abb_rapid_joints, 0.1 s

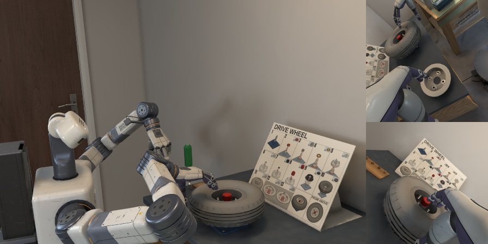R joints 115 48 -84 136 63 -80 77, 463 -90 975, 35 8 -93, 90 25 36, 96, tips 15 -10 124, 21 103 125, 4 103 125, -12 103 121, -27 99 105. L joints 85 72 -47 109 120 -98 -27, 408 301 972, -3 8 -100, -26 96 8, 96, tips 15 12 123, 24 -106 124, 6 -106 126, -10 -40 66, -22 -39 60. Torso joints 482. Base. Camera 85 -1429 1562, 24 94 -24, 96 -26 -6
T_ROB_R: MoveAbsJ [115.0,48.3,-84.3,136.4,62.7,-79.7,77.4], vmax, fine, tool0;
T_ROB_R: g_MoveTo 96.0;
T_ROB_R: Set_thumb [15.0,-9.6,123.8];
T_ROB_R: Set_index [20.9,102.9,124.9];
T_ROB_R: Set_middle [4.3,103.1,125.3];
T_ROB_R: Set_ring [-12.1,103.4,121.3];
T_ROB_R: Set_little [-27.1,98.8,105.1];
T_ROB_L: MoveAbsJ [84.6,71.6,-47.5,109.2,119.7,-97.8,-27.0], vmax, fine, tool0;
T_ROB_L: g_MoveTo 96.0;
T_ROB_L: Set_thumb [15.1,12.5,122.9];
T_ROB_L: Set_index [24.1,-105.8,124.3];
T_ROB_L: Set_middle [6.2,-106.5,125.6];
T_ROB_L: Set_ring [-10.2,-39.8,65.9];
T_ROB_L: Set_little [-21.7,-39.2,60.0];
Set_torso [482.5];
Set_base [0.0,0.0,0.0];

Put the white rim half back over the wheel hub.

T_ROB_R: MoveAbsJ [117.8,48.4,-81.8,135.4,67.7,-81.0,75.8], vmax, fine, tool0;
T_ROB_R: Set_thumb [15.1,-9.6,124.0];
T_ROB_R: Set_index [20.9,102.9,124.8];
T_ROB_R: Set_middle [4.4,103.3,125.2];
T_ROB_R: Set_ring [-12.0,102.8,122.1];
T_ROB_R: Set_little [-27.9,101.9,103.0];
T_ROB_L: MoveAbsJ [84.5,71.6,-47.5,109.2,119.7,-97.7,-27.0], vmax, fine, tool0;
T_ROB_L: Set_thumb [15.0,12.7,123.2];
T_ROB_L: Set_index [24.1,-106.0,124.4];
T_ROB_L: Set_middle [5.5,-106.3,125.3];
T_ROB_L: Set_ring [-10.3,-39.9,65.9];
T_ROB_L: Set_little [-21.4,-39.2,59.9];
